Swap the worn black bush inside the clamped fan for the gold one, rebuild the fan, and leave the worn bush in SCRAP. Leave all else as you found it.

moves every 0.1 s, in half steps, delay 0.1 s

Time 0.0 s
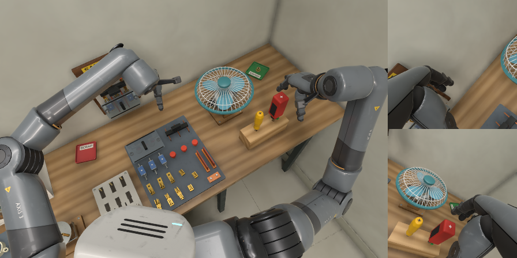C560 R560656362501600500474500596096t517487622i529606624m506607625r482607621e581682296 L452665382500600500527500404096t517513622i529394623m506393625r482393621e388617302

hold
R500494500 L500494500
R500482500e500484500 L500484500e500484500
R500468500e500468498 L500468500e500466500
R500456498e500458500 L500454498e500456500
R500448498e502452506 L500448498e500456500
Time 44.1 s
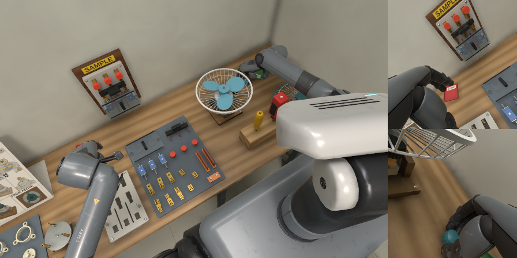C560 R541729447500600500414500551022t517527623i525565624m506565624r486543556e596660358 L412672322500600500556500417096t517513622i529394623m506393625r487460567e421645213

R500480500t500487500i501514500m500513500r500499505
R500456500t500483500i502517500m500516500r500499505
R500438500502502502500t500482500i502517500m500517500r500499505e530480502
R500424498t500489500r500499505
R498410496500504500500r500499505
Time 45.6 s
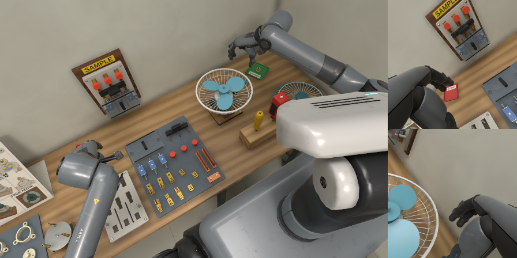C560 R530680433498600502420497561068t517504623i527589624m506589624r487540567e612649357 L412672322500600500556500417096t517513622i529394623m506393625r487460567e421645213

R442498428500506502500
R438506423500506502500
R442514426500506500500
R456522443500504500500
R471528464500502502500
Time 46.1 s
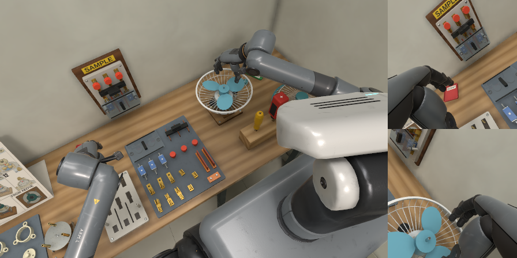C560 R515681414498600502424497565068t517504623i527589624m506589624r487540567e611654354 L412672322500600500556500417096t517513622i529394623m506393625r487460567e421645213

R487520483
hold
hold
hold
R500518500t500505500i500496500m500497500
R500536500t500511500i499490500m500492500
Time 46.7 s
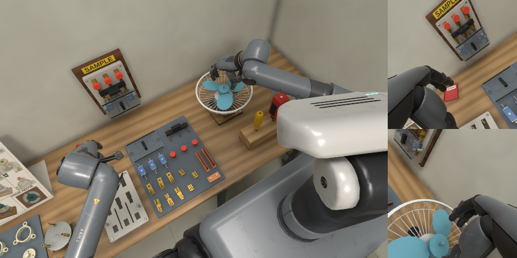C560 R512685411497600502424496565068t517504623i527589624m506589624r487540567e610657353 L412672322500600500556500417096t517513622i529394623m506393625r487460567e421645213

R500542500t500514500i499487500m500488500
R500536500t500512500i499487500m500488500
R500522500t500501500i500500501m500496500
Rt500502500i500499500r500500499
Rt501506500i500499500m500501500r500500497
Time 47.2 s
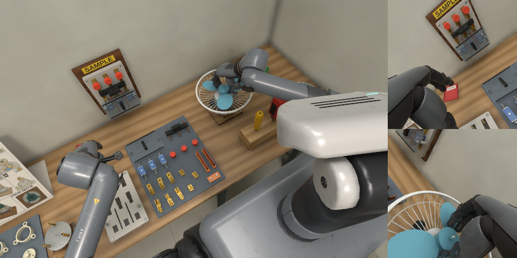C560 R512694411497600502424496565042t517517623i526575625m506575624r487540567e609660350 L412672322500600500556500417096t517513622i529394623m506393625r487460567e421645213

R500500500t501509499i500495499m500497499
Rt501510498i500495499m500495499r500500497
Rt501511498i500495499m500495499r500500497
R498496502t501511499i500494500m500496500r500500497
R498478502t501512498i499493499m500496500r500500497
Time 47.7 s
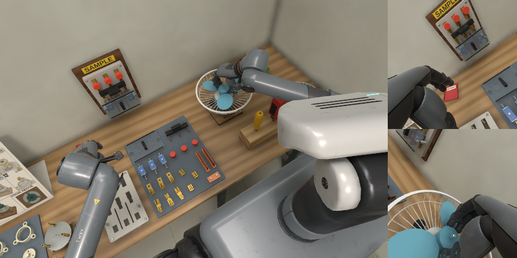C560 R512694410497600502424496565037t517520623i526573624m506573623r487540562e610660350 L412672322500600500556500417096t517513622i529394623m506393625r487460567e421645213

R498456502t501513498r500500497
R498444502t501514497m500496499
R500440502r500501498
R504436504t501514498
R510434503i499492499r500501499
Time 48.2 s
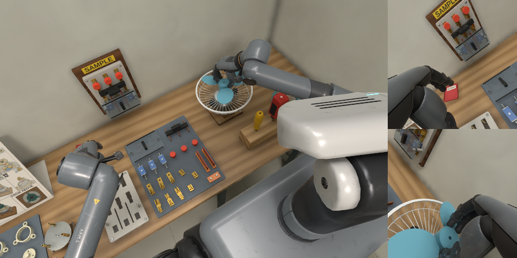C560 R512683411497600502424496565036t517520623i526573625m506572624r487540558e610657353 L412672322500600500556500417096t517513622i529394623m506393625r487460567e421645213

R527440508
R543452515500498500500r500501499
R560474522
R572494525
R584516528498498500500
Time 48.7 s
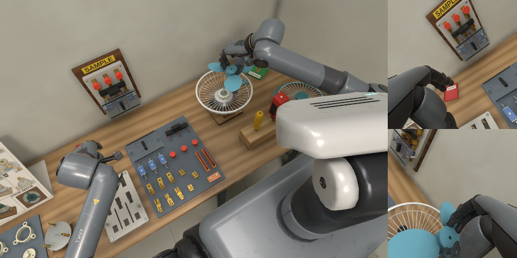C560 R523669415497600503424496565036t516520624i526573625m506573624r487542557e618649352 L412672322500600500556500417096t517513622i529394623m506393625r487460567e421645213

R590528529
R596534527500498498500
R600536520
R601538512500498500500
R603538506500496500500
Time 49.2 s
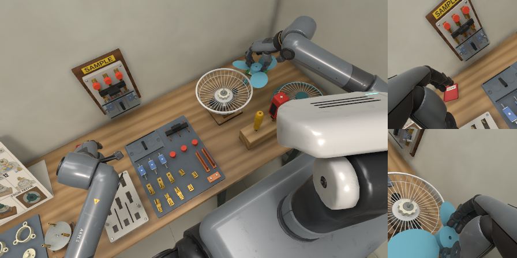C560 R546676421497600502423496563036t516520624i526573625m506573624r487542557e628648342 L412672322500600500556500417096t517513622i529394623m506393625r487460567e421645213

R602536498
R602536490500498498500
R599536482500498498500
R597536479500498500500
R591542479500498500500
